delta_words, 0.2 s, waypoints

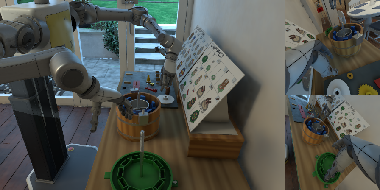R -100 406 542, 0 100 0, 78 0 63, 104, tips 9 -10 133, 25 112 135, 6 113 135, -11 113 131. L 112 514 999, -25 97 -3, -3 2 100, 28, tips 14 -20 135, 16 -81 135, 7 -47 80, -11 -43 71. Base. Camera 1463, 1 50 87, 100 -2 0

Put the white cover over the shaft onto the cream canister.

R right 0 tipaway 0t500500500i500500500m500500500r500500500 L right 27 down 34 away 47 tipaway 1 cw 3 tipleft 1 open 1t500500500i500500500m500500500r500500499 B500500500
